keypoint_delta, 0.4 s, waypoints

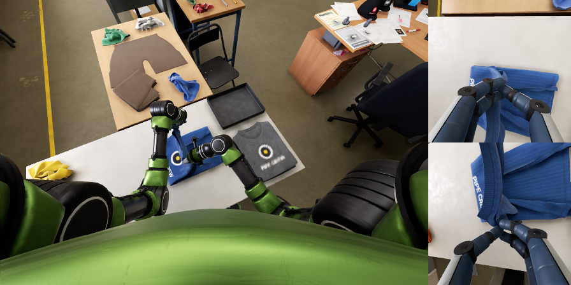R -111 772 239, -35 93 7, 88 31 36, 0, tips 0 -4 145, 12 8 146, -12 5 146. L -204 773 437, -28 95 11, 88 20 44, 0, tips 0 6 143, 12 -1 145, -12 4 144. Base. Head -1 66. Camera 980, 0 92 40, 100 0 0

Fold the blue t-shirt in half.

R464500483496498500504501503t500528480i500477488m500476487 L458500480501499501501499501t500477486i500519489m500517489 B509478487
